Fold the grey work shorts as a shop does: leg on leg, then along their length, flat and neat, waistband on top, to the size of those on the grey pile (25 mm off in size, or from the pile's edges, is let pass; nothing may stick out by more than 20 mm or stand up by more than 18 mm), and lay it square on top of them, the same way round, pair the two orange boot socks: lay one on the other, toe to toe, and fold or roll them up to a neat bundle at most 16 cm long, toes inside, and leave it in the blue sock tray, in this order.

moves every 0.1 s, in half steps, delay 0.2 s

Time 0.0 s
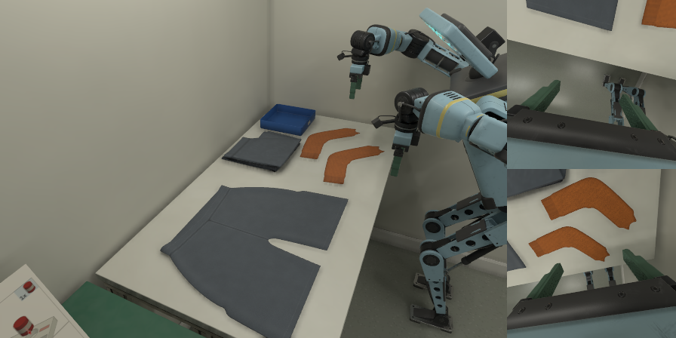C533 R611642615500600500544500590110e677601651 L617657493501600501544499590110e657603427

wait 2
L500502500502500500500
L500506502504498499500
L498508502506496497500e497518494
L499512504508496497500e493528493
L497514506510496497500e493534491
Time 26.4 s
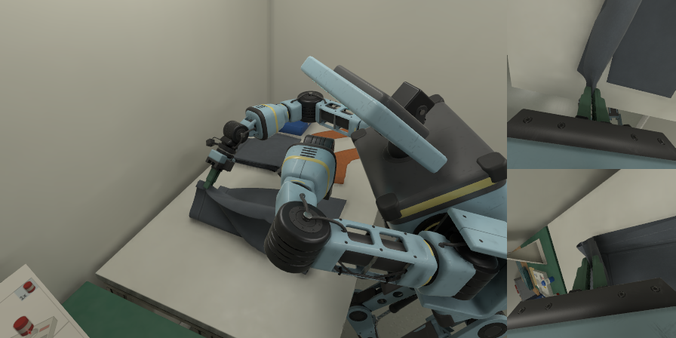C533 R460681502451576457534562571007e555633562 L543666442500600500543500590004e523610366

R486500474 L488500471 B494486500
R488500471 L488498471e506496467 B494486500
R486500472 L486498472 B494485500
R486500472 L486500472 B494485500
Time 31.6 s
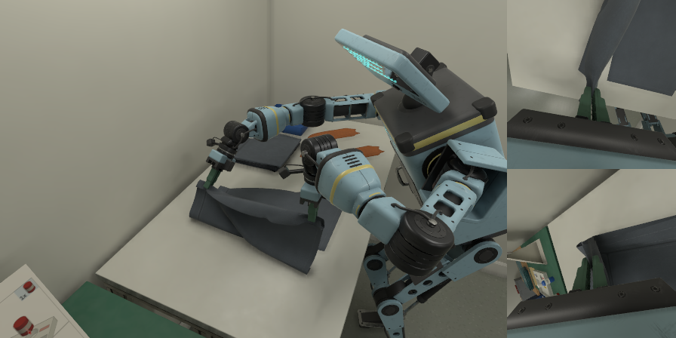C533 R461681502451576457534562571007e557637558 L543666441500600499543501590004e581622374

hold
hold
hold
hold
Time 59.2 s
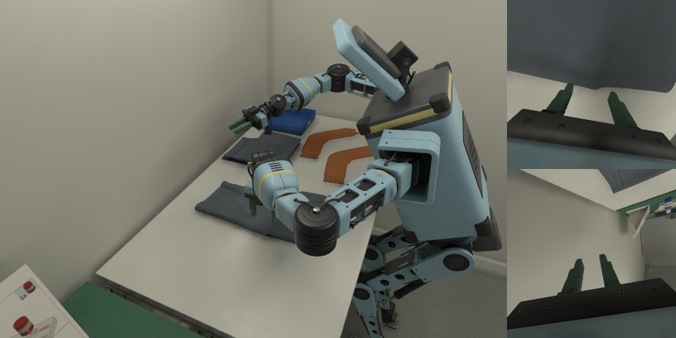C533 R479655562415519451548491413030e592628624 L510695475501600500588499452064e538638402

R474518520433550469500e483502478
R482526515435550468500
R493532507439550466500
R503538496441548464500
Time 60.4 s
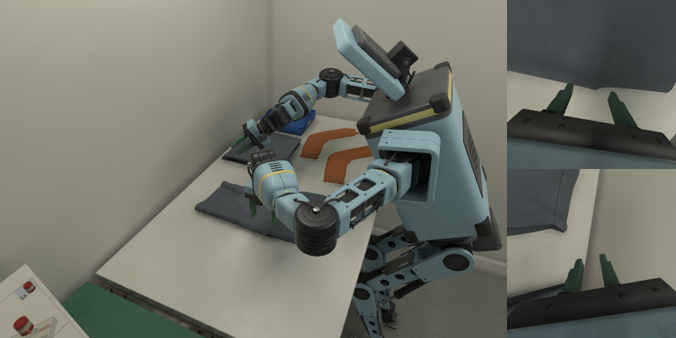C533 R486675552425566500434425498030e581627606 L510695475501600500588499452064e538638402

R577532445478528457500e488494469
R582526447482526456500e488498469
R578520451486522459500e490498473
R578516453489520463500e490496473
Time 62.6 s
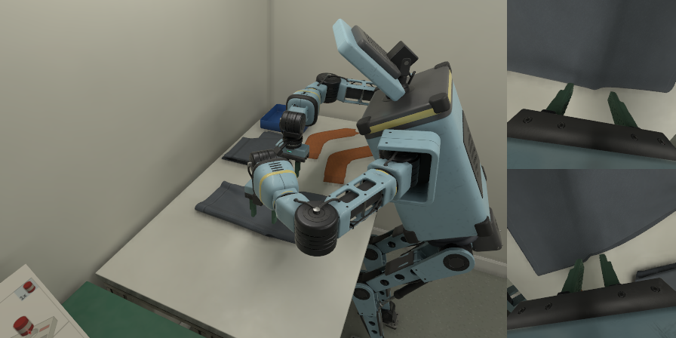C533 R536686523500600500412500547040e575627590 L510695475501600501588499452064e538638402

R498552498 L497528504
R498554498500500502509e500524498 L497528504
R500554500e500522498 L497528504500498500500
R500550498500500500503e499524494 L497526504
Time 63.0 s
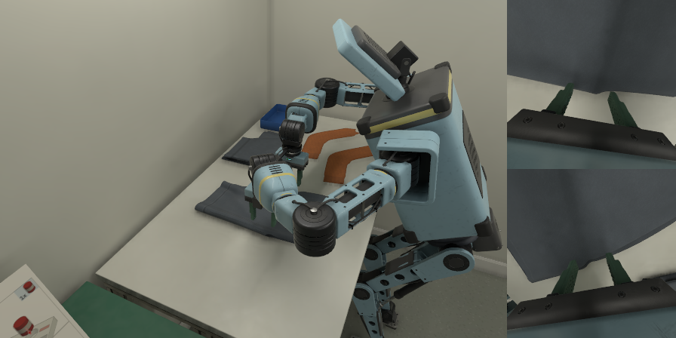C533 R535696523500600500412500547059e575633589 L510700476500600500588500452064e537640404

R498538498 L499520504
R498524498 L498512502
R500510500
hold
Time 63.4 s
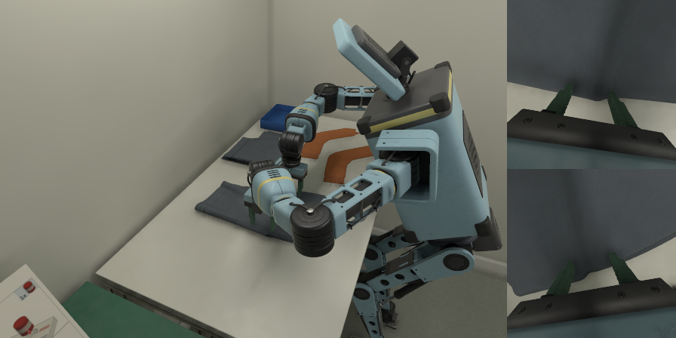C533 R535705523500600500412500547064e574637588 L509705477500600500588500453064e536641405

hold
hold
R500504500 L500506500
R500514502 L500516500
R500518502 L500520500
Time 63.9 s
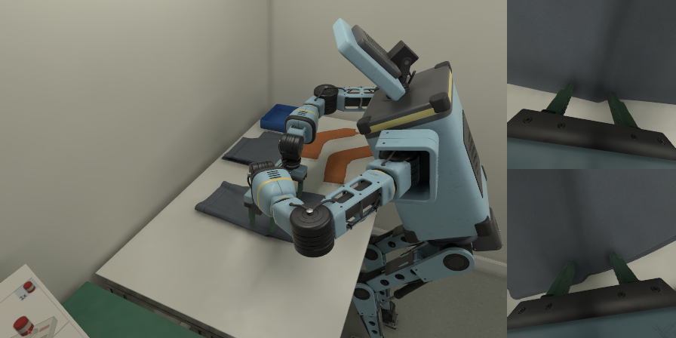C533 R535706523500600500412500547064e574638588 L509706477500600500588500453064e536641405

R500514500 L500516500
R500510500 L500510500
L500508500
L500508500500500500500
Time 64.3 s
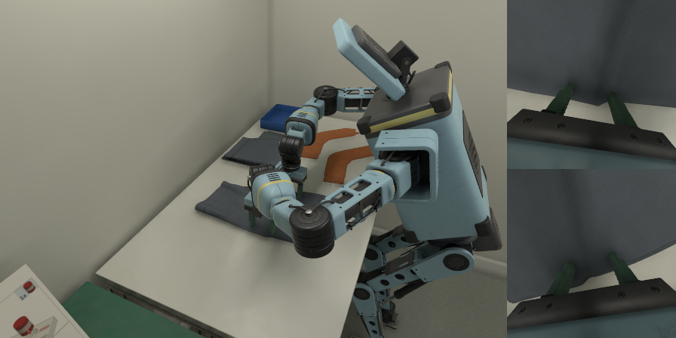C533 R535708523500600500412500547064e574639588 L510709477500600500588500453064e536643405

R500508500
hold
L500508498
hold
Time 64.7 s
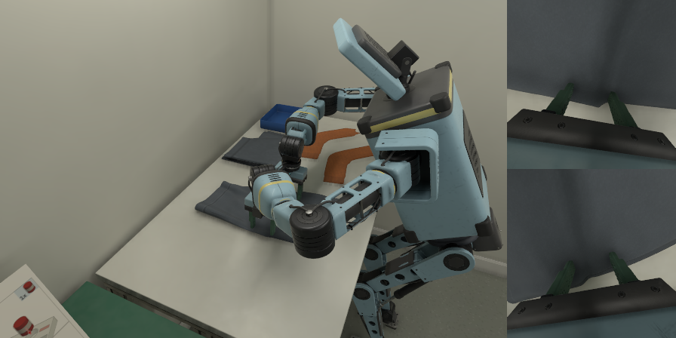C533 R535708523499600500412500547064e574639588 L509709477499600500588501453064e536643405

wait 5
R500508502500500500493 L500508500500500498493
hold
hold
L502508498
R500508500502500498494 L500508498500500498495
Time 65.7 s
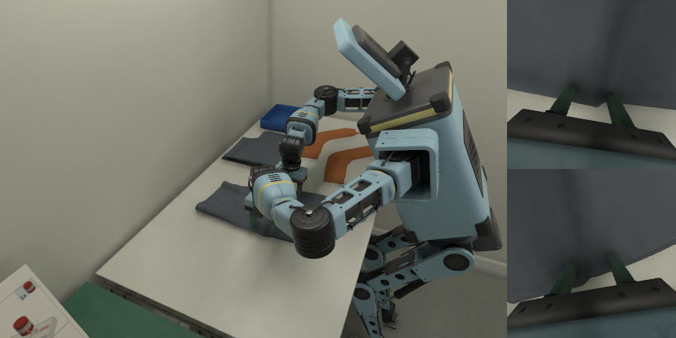C533 R535708523499600499412499547058e574639588 L509709477499600500588501453058e536643405

hold
L500508498
hold
R500508500500500500494 L500508498498500498493
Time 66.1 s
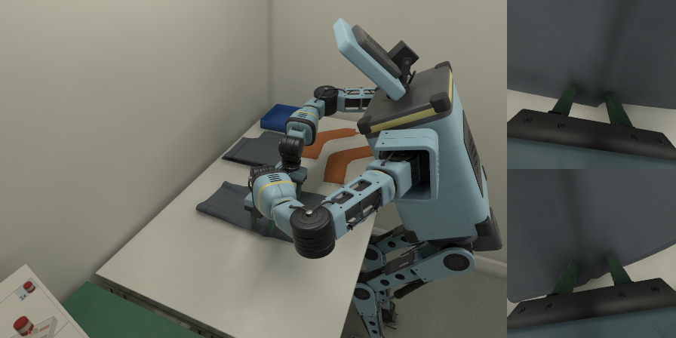C533 R535708523500600500412500547053e574639588 L509709477499600501588501453053e536643405

hold
hold
hold
R500508502500500498494 L500510498500498500495
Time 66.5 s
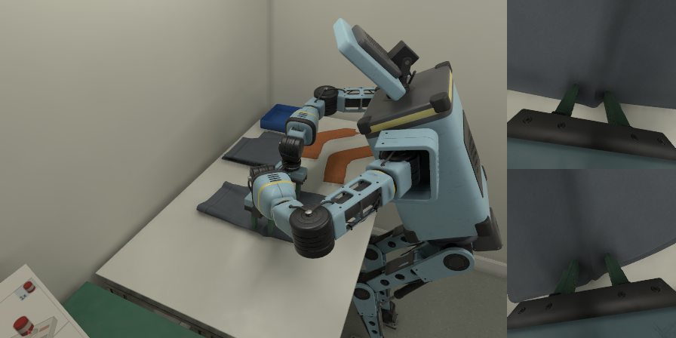C533 R535708523499600500412500547047e574639588 L509710477499600500588501452047e536643405

L500508498
L502508498500500498500
hold
R500508500500500500494 L502508498500500498493
hold
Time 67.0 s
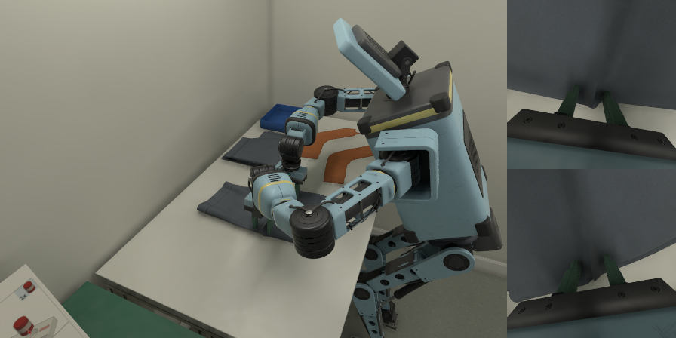C533 R535708523500600499412500547042e574639588 L509710477499600500588501453042e536643405

hold
L500510498
R500510502502500500494 L500508498500500500495
hold
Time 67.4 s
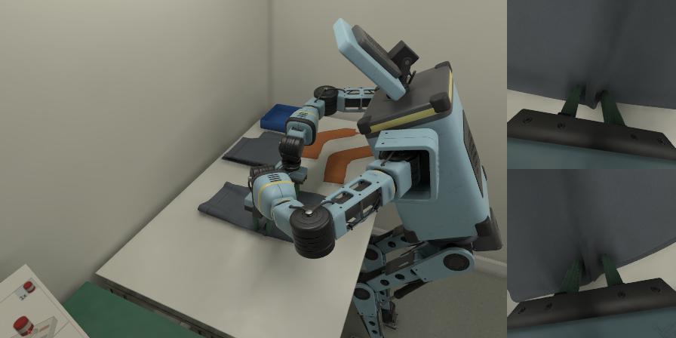C533 R535708523499600499412500547037e574639588 L509710477499600500588501453036e536643405

R500508500500500498500
hold
R500508502500500500493 L500510498498500498493
hold
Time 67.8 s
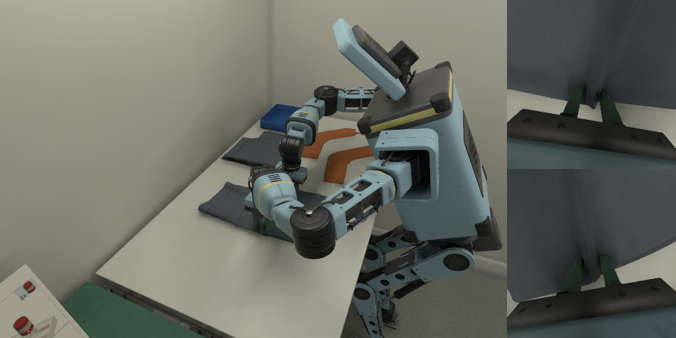C533 R535708523500600499412500547032e574639588 L509710477499600501588501453032e536643405

L502508498
hold
R500508502502500498494 L500508498500498498493
hold
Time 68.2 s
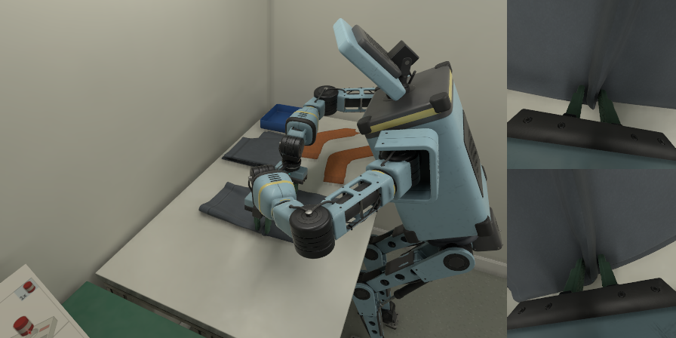C533 R535708523499600499412500547026e575639588 L509710477499600500588501452027e536643405

L500510498
hold
R500508500500500500493 L500508498500500500493
hold
R500510502500500500492
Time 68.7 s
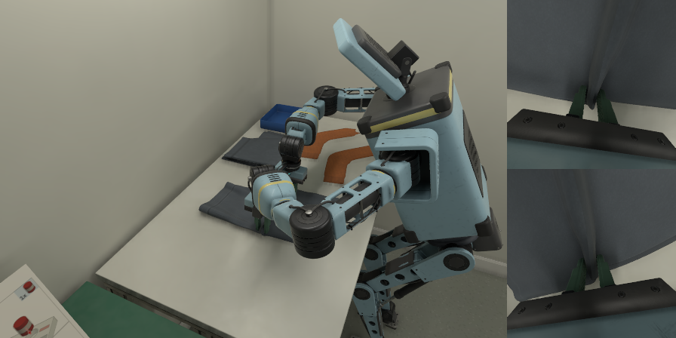C533 R535708523500600499412500547017e574639588 L509709477499600500588501453017e536643405

R500510502502500500492 L500510498500500498492
L500510498500500498493
R498508502 L500508498
R498508502500500498495 L500508498498500500496
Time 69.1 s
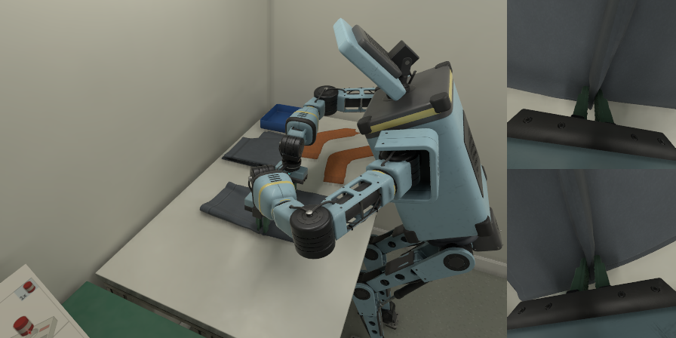C533 R535708523499600499412500547012e574639588 L510710477499600501588501453011e536643405

L500508498498500500496
R499510504502500500500 L500508498500500498500
hold
R498508502502500500495
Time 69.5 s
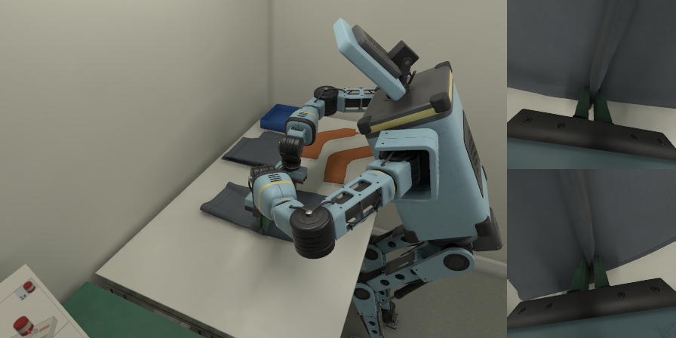C533 R535708523500600499412501547010e574639588 L510710477499600500588501453009e536643405

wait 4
L498510500
hold
L500508498
hold
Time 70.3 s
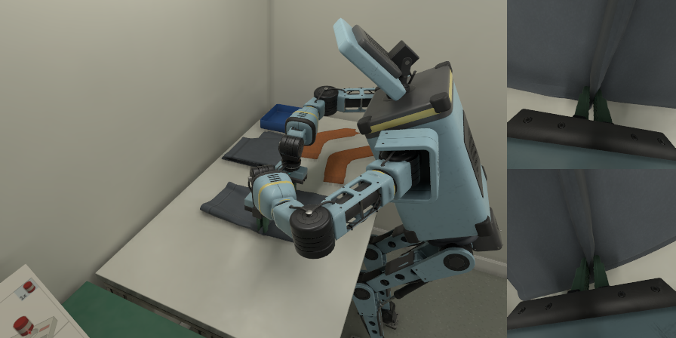C533 R535707523500600499412501547010e574639588 L510710477499600500588501453009e536643405

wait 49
R499498504 L500500500
R499488504 L500488500
R499468504502500502500 L498466500
R501448504 L500444498
R500436502503502504500 L502434500500500502500
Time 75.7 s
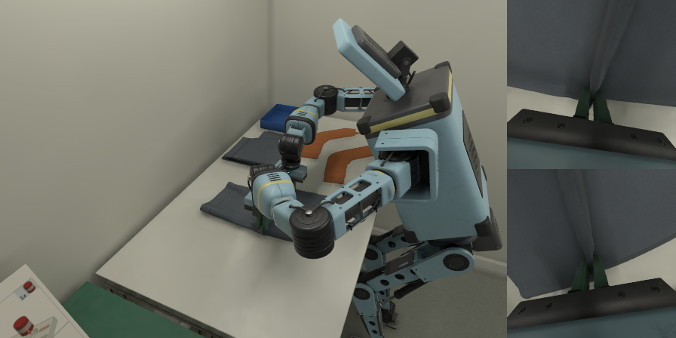C533 R535704523500600500412500547009e574637589 L509706477500600500588500453009e536642405

R500434500504502503500 L502432500503500504500
R500432500504500503500e502454500 L500432500503500506500
R500432500503498504500e502454498 L500432500503500506500
R500430500503500506500 L500430500503500504500
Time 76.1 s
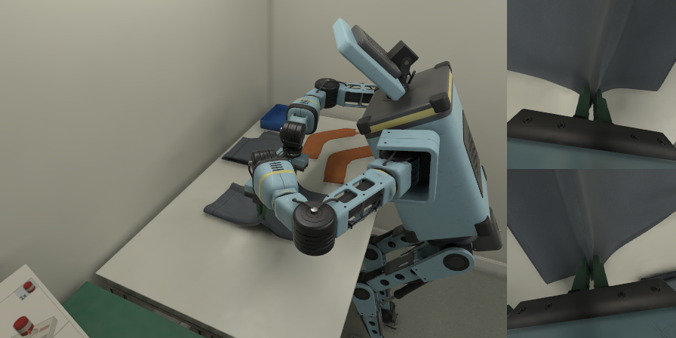C533 R535690523497600502412496547009e575629589 L509692477497600502588503453009e537638403

R500430500503500506500 L500430500503500504500
R500430500503500506500 L502432500503500506500
R500430500505500507500 L500432500503500508500
R500430500508500511500 L500430502506500511500
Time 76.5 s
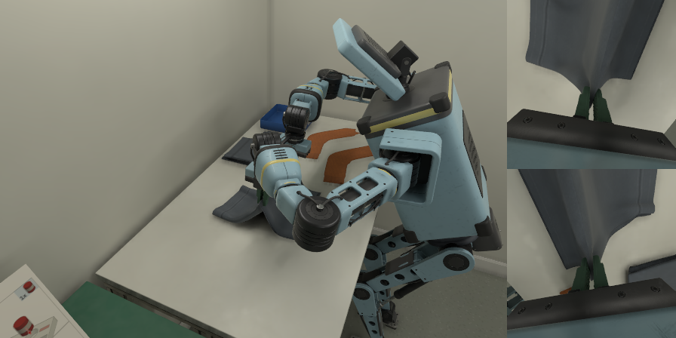C533 R535675523493600504412492547009e576620589 L509676477493600504588508453009e538634402

R500428502508500513500e511446492 L500428502508500515500e507476493
R499428504508500515500e513444492 L500430502508500515500e505474491
R497428504508500517500e515448494 L499430504508500515500
R497432506508500517500 L497432506508500515500
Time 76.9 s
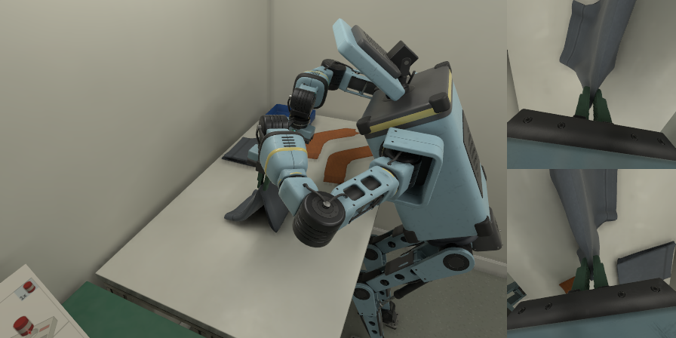C533 R535659524483598509413481546009e578609588 L509661478483598509587519454009e539629401

R495432509510500517500 L495432509508500517500
R494438517510500517500 L494438517508500517500
R491442525508500517500 L491442525508500517500
R489446540508500517500 L489448540508500517500
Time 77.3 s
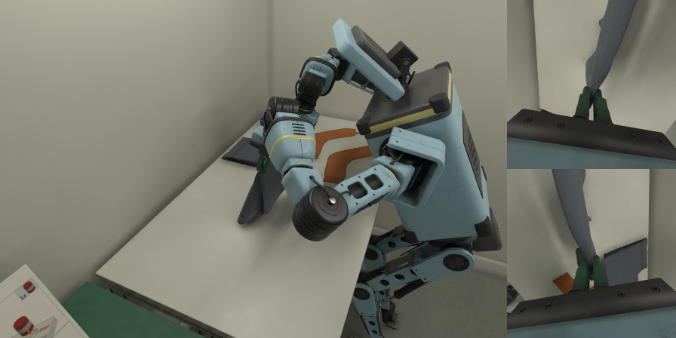C533 R534645526471594516417467544009e581600587 L508647480472595515584532456008e539626402

R488452548508500515500 L488452548508500515500
R489466542508500511500 L489466540506500511500
R492480527505500507500 L493478525505500507500
R495490511 L495490511503500506500
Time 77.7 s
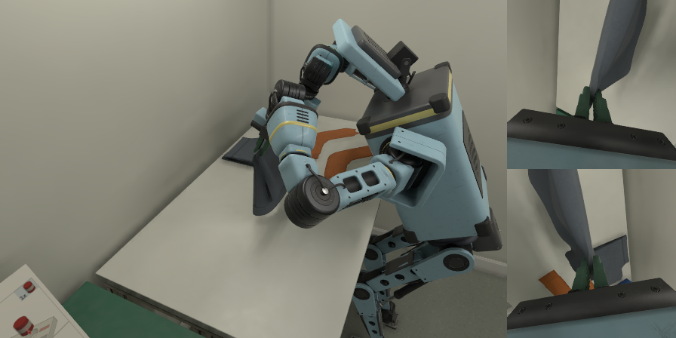C533 R532635535461590521421456542008e585595592 L506637489462590520580543458008e534622408

hold
hold
hold
hold
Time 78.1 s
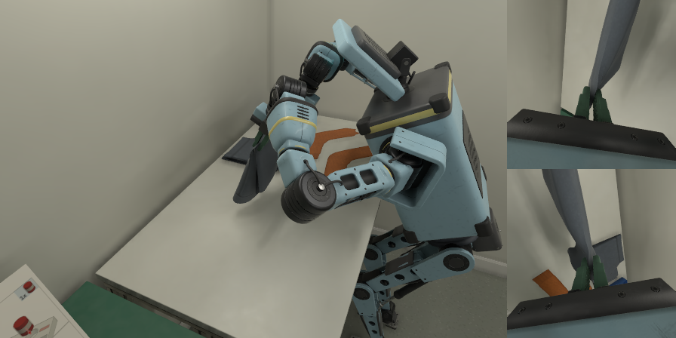C533 R531634536460589522421454541008e586594593 L505636490460589521579545458008e533622409

hold
hold
hold
hold
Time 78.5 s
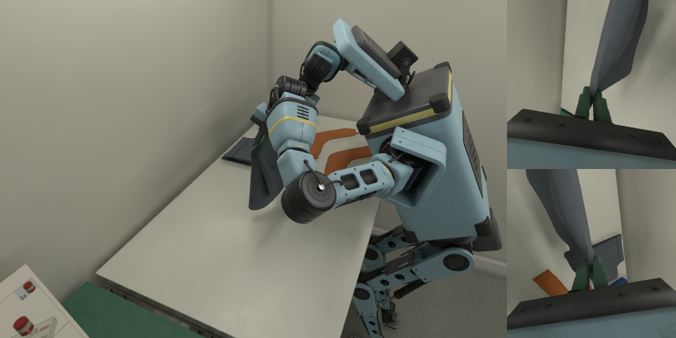C533 R531634536460589522421454542008e586594593 L505636490460589521579545458008e533622409

hold
hold
hold
hold
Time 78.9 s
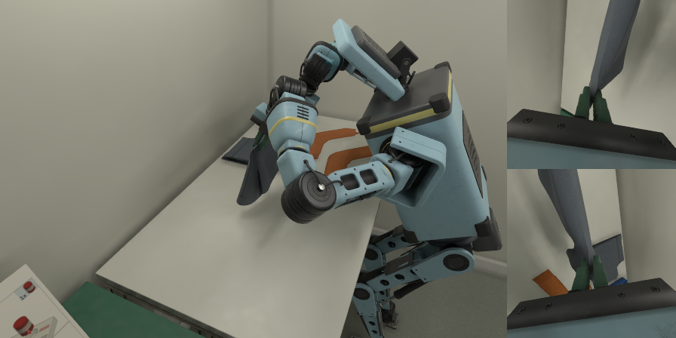C533 R531634536460589522421454542008e586594593 L505636490460589521579545458008e533622409

hold
hold
hold
hold
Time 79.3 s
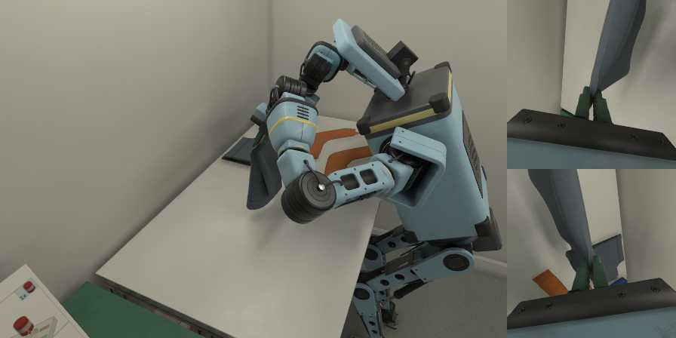C533 R531634536460589522421454542008e586594593 L505636490460589521579545458008e533622409

hold
hold
hold
hold
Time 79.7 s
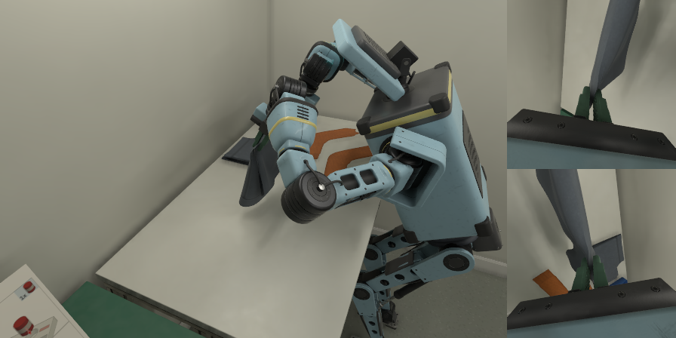C533 R531634536460589522421454542008e586594593 L505636490460589521579545458008e533622409

hold
hold
hold
hold
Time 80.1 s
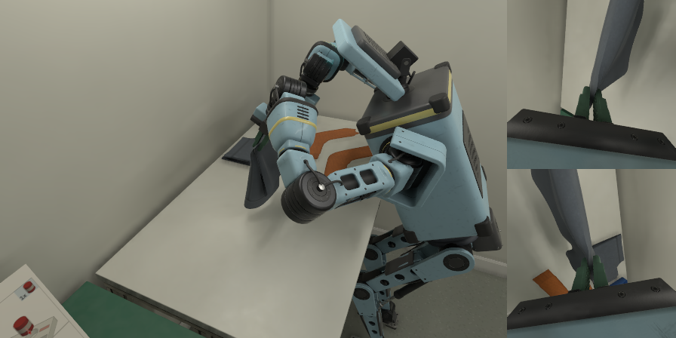C533 R531634536460589522421454542008e586594593 L505636490460589521579545458008e533622409

hold
hold
hold
hold
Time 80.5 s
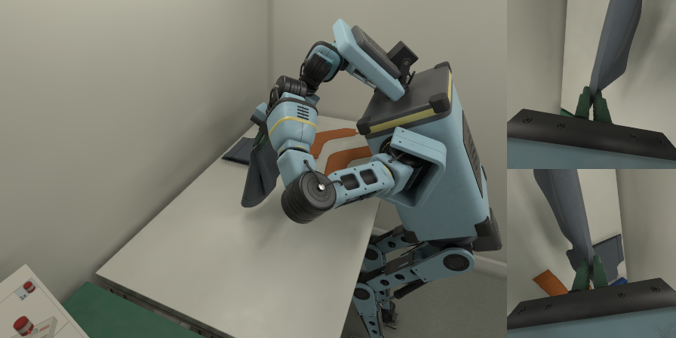C533 R531634536460589522421454542008e586594593 L505636490460589521579545458008e533622409

hold
hold
hold
hold
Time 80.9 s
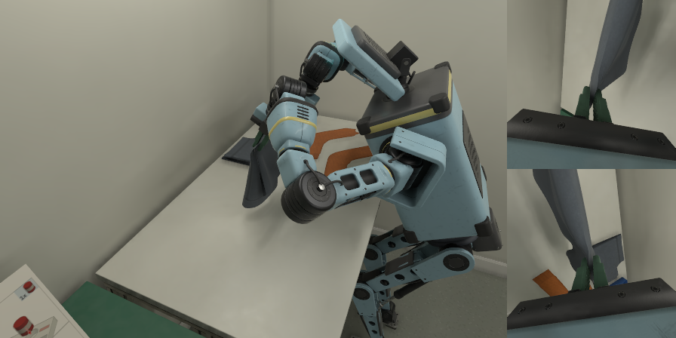C533 R531634536460589522421454542008e586594593 L505636490460589521579545458008e533622409

hold
hold
hold
hold
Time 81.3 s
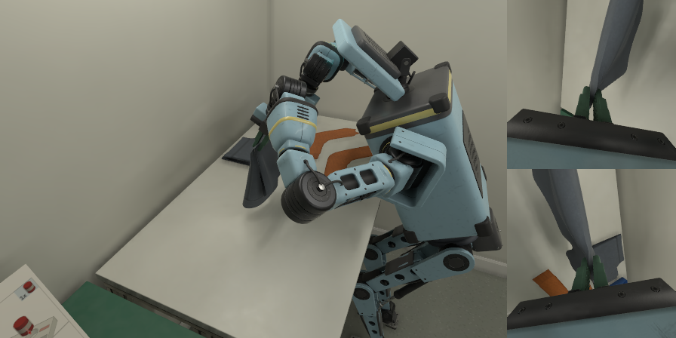C533 R531634536460589522421454542008e586594593 L505636490460589521579545458008e533622409

hold
R499498510500500502500e507492507 L499498508
R499496520 L499496520
R497494537501500504500 L497492537503500504500e486486528
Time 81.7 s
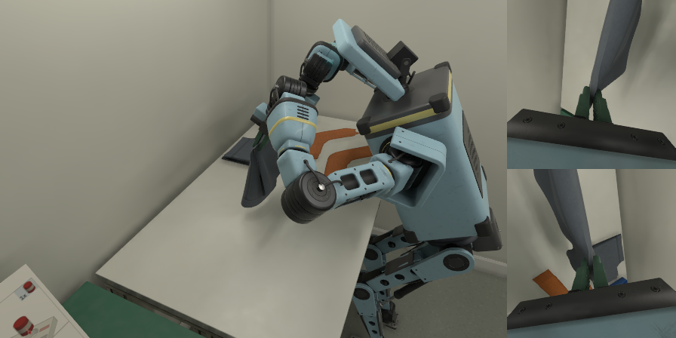C533 R531634537460589522421454542008e586594594 L505636490460589521579545458008e533622410

R495494551503500504500 L495492549503498506500e482482535
R492492560503500506500 L494490557503498506500
R492490562503500506500 L494490561503500506500
R492490562503498506500 L492490562503500506500
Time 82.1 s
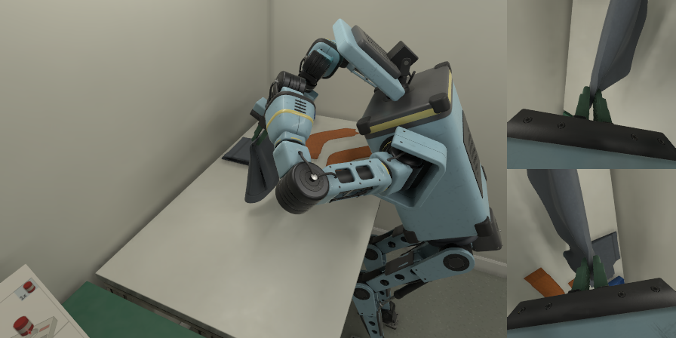C533 R530632547457587523423451541008e590594601 L504634500458588522578548459008e529618418

R490492562503498506500 L492490560503498506500
R490492562503500506500 L492490560503498506500
R490492560503500506500 L490492560503500506500
R490494560503500506500 L490494560503500506500
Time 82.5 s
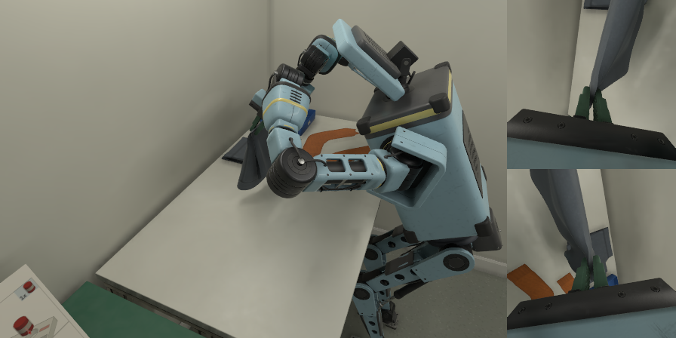C533 R528631560453585524424448539008e594595611 L503632514454586523576551461008e524616430

R488494560503498506500e527502537 L490494558503498506500
R488496560503498504500 L490494558503498508500
R488496560503500506500 L488494558503500508500
R486498560503500506500 L488496560503500506500
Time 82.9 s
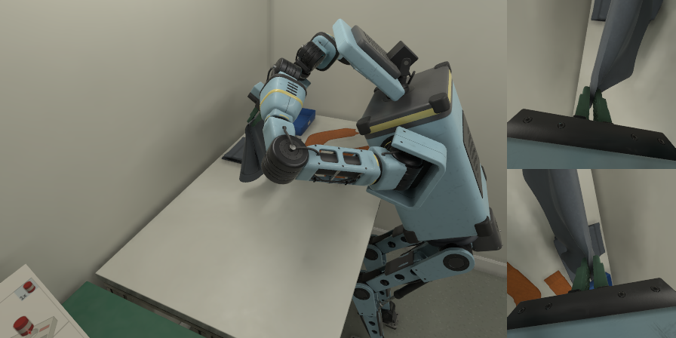C533 R525630573450583525426444538008e599597619 L501631527451583525575555463008e522614441

R486498560503500506500 L488496560503500506500e498486549
R486498560503500506500 L486498558503498506500
R486498558503498506500 L485498556503498508500
R486498560505498507500 L488500558505500507500
